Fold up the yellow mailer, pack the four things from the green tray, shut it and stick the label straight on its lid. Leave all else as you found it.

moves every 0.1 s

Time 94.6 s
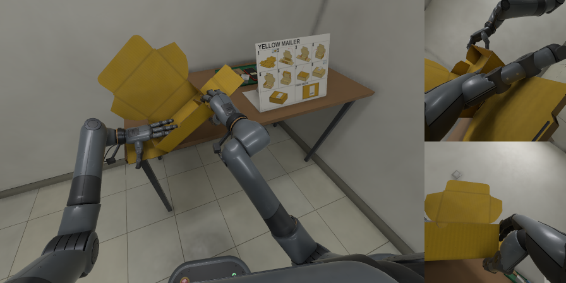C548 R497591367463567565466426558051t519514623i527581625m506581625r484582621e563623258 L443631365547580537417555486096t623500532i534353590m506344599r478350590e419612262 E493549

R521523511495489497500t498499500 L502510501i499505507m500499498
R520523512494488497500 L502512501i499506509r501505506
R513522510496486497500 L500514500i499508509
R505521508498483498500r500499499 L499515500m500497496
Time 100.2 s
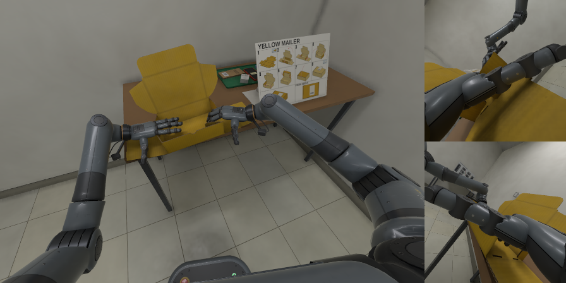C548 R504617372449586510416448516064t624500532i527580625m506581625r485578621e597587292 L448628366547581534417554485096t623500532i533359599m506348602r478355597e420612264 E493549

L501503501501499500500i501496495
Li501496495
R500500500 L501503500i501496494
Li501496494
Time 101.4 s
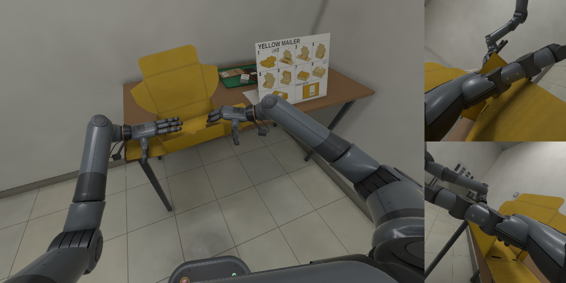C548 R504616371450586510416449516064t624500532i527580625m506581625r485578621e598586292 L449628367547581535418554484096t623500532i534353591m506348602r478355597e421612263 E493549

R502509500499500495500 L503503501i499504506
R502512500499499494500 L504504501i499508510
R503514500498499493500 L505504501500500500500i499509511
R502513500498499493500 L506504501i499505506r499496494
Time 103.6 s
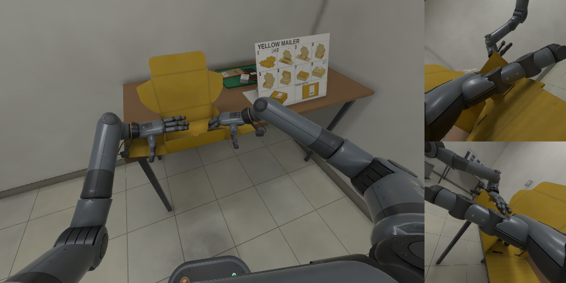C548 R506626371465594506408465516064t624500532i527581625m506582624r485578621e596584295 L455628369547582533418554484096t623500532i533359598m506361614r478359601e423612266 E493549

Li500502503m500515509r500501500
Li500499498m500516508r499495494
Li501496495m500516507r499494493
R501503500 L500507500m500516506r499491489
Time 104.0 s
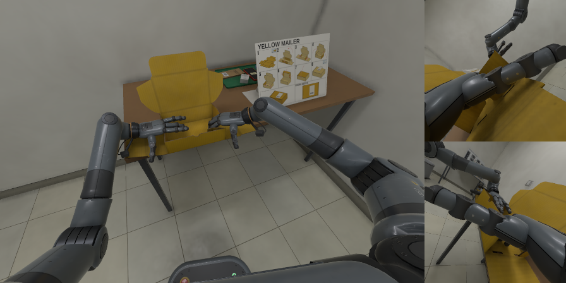C548 R506626371465594506408465516064t624500532i527581625m506581624r485578621e596584295 L455628369547582533418554484096t623500532i533360601m506381625r478358599e423612266 E493549

Lm500517505r499491488
Li501496494m500517503
Rm500499500
L500508500
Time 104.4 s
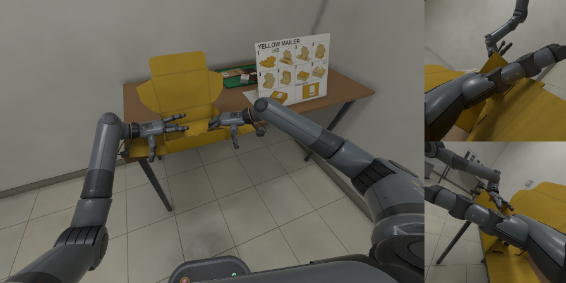C548 R507626371465594506408465516065t624500532i527581625m506582624r485578621e596584295 L455628369547582533418554484096t623500532i533357597m506401630r477349587e423612266 E493549

L500510500
L500512500
R499503501m500498500 L500513499i501496494m500517500r501507510
L500514499
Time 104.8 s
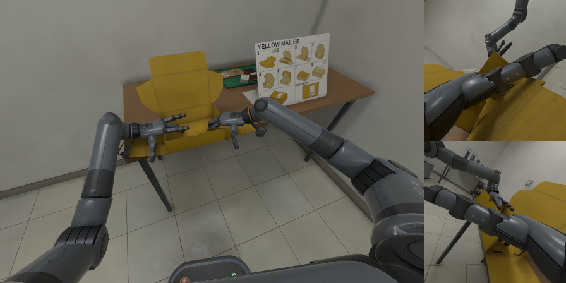C548 R506626372465594506408465516065t624500532i527581625m506582624r485578621e596584296 L455628369547582533418554484096t623500532i533357596m506405630r477350588e423612266 E493549

L499515499m500515499r501508510
Li501496494m500516499r501508510
R500503501i500501500 Lm500516499r501507508
L498516499i501496494
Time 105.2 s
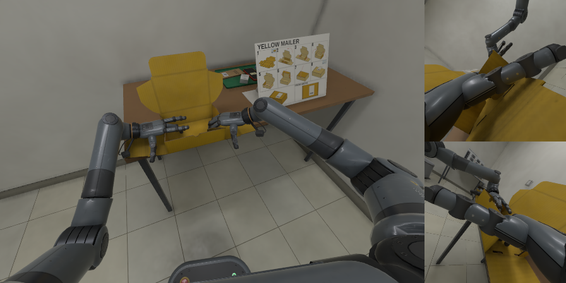C548 R506626372465594506408465516065t624500532i527581625m506582624r485578621e596584296 L456628369548581533418555484096t623500532i534354593m506410630r479360602e423612266 E493549

R499503501
hold
L497516498
hold
R499501501t497495516m500499500r500503500
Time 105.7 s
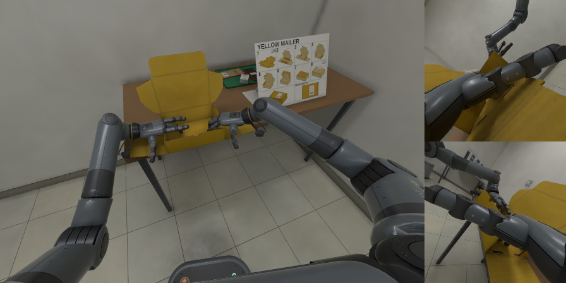C548 R506626372465594506408465516065t624500532i527581625m506582624r485578621e596584296 L456628369548581534418555484096t623500532i534353590m506410630r479362604e423612266 E493549

R499493502t481487547
R498482504t456486570
R499470505t427494571
R501463504t409511549e506482506
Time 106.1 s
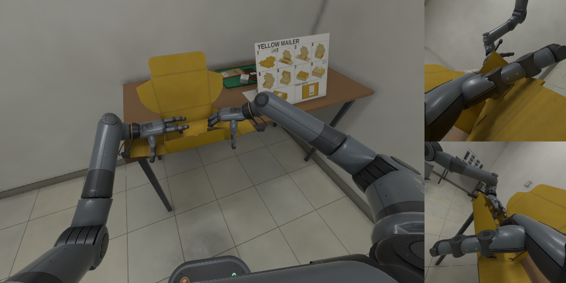C548 R506618372466594506408465516080t585485600i527581625m506581624r484581621e596581297 L456628369548581534418555484096t623500532i534352590m506410630r479362604e423612266 E493549

R505459503500504500500
R510460502499509500500t462512506
R514470502499513500500t489511500
R516481502500517500500t497512500
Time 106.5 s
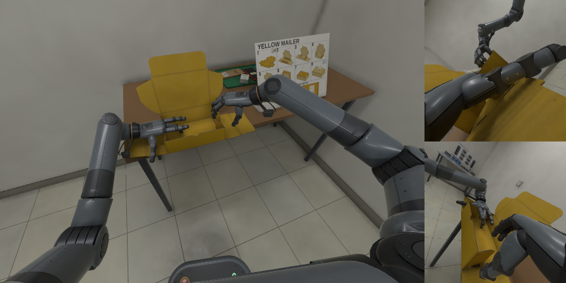C548 R510602373467594510410465527065t517500624i527581625m506581624r484581621e603573295 L456628369548581534418555484096t623500532i534352590m506410630r479362604e423612266 E493549

R517488501500518501500t500512500 L498516499
R516490501500518501500i500495500m500497500
R516492501500518501500t500501500i500499500m500499500
R516494501501518501500t500503500i500498500m500499500
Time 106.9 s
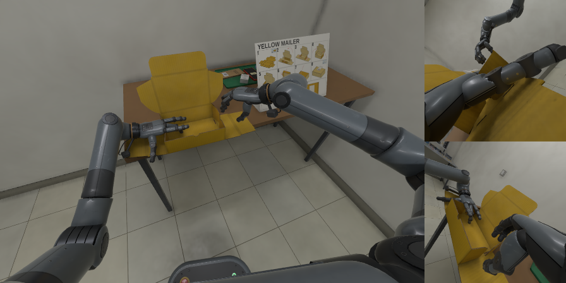C548 R518597373469593519421464549052t517511624i526579625m506580624r484581621e611567287 L456628369548581534418556484096t623500532i534352590m506410630r479362604e423612266 E493549

R516495501501518501500t500501500i500502500m500501500
R517497501500518501500t500502500m500501500
R519500501500518501500
R520503501501518501500
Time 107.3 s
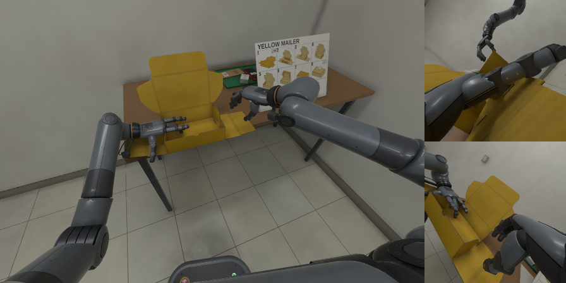C548 R526594373474592528437462568052t517512624i527580625m506581624r484581621e616567280 L456628369549581534418556485096t623500532i534352590m506410630r479362604e423612266 E493549

R522508501501518501500
R522511501501518501500
R523513501501517500500
R521512501501516500500
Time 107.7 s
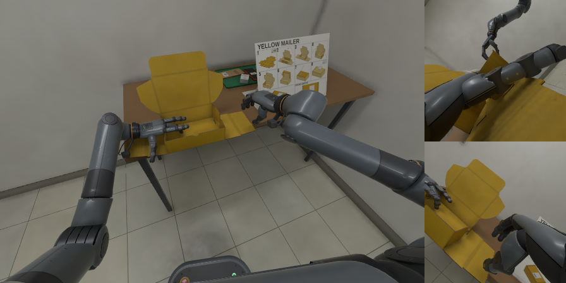C548 R536598373481592535457460581052t517512624i527580625m506581624r484581621e618574272 L456628369549581534418556485096t623500532i534352590m506410630r479362604e423612266 E493549

R512508501501510500500
R503504502
hold
hold
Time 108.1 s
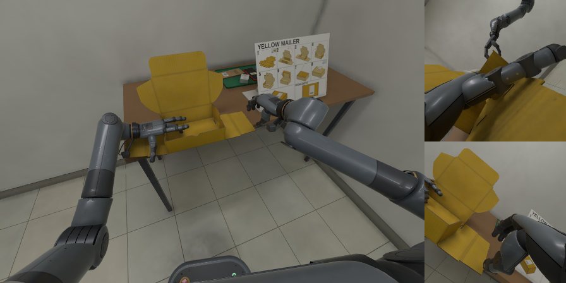C548 R540600373484591538465459584052t517512624i527580625m506581624r484581621e617578269 L456628369549581534418556485096t623500532i534352590m506410630r479362604e423612266 E493549

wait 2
R499502503
R498502503
R498502503
hold
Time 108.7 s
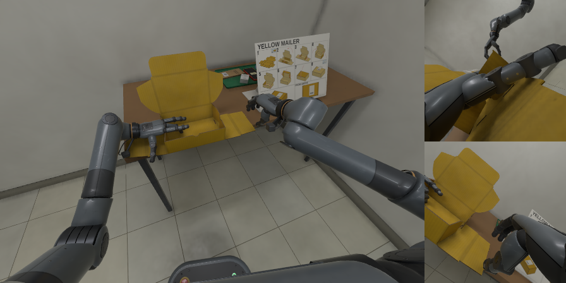C548 R540600373484591538465459584052t517512624i527580625m506581624r484581621e617578270 L456628369549581534418556485096t623500532i534352590m506410630r479362604e423612266 E493549

hold
hold
Re496508499
Re490523497
R499501502e484534496
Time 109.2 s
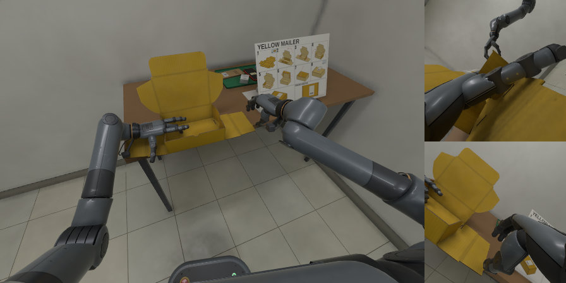C548 R540600373484591538465459584052t517512624i527581625m506581624r484581621e615583269 L456628369549581534418556485096t623500532i534352590m506410630r479362604e423612266 E493549

Re480537496
Re476536496
Re473535497
Re470534497
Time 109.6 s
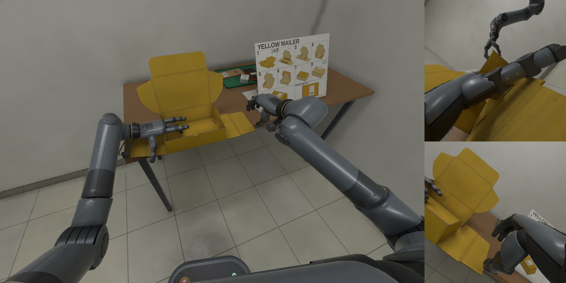C548 R540600373484591538465459584052t517512624i527581625m506581624r484581621e605598267 L456628369548581534418556485096t623500532i534352590m506410630r479362604e423612266 E493549

R499501502e468532498
Re465529499
Re463527499
Re460524500
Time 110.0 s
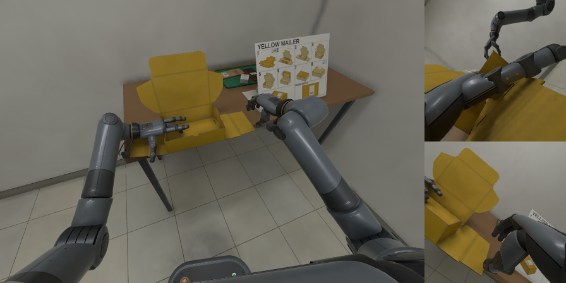C548 R540600373484591538465459584052t517512624i527581625m506581624r484581621e591611266 L456628369549581534418556485096t623500532i534352590m506410630r479362604e423612266 E493549

Re469517500
hold
hold
R503515502505502502500
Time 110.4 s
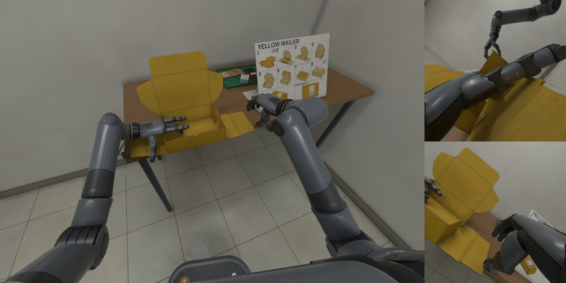C548 R540600373484591538465459584052t517512624i527581625m506581624r484581621e583615266 L456628369548581534418556485096t623500532i534352590m506410630r479362604e423612266 E493549

R506529503510504504500
R507538502512505505500
R505539502512504504500
R502536502509503503500
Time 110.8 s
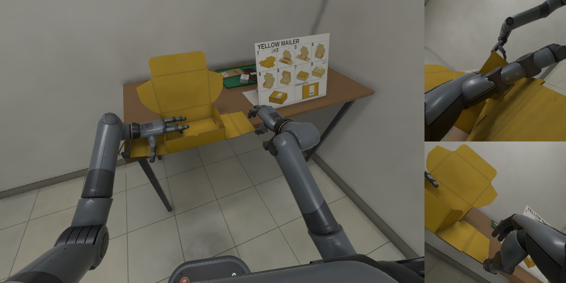C548 R542613374481583553472444578052t517512624i527581625m506581624r484581621e578620251 L456628369549581534418556485096t623500532i534352590m506410630r479362604e423612266 E493549

R500532503506501502500
R499527503504500502500
R499522503503500501500
R497513509
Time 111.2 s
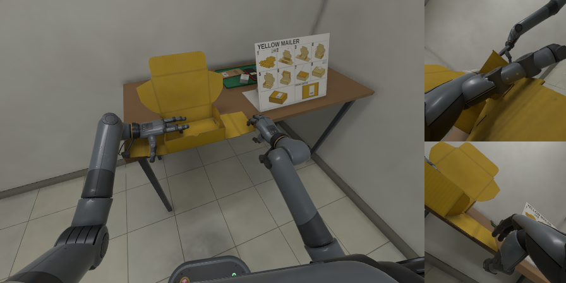C548 R542624375479578559475437574052t517512624i527581625m506581624r484581621e575622245 L456628369549581534418556485096t623500532i534352590m506410630r479362604e423612266 E493549

R495507515
R494504518500500500500
R494502517
R494498516
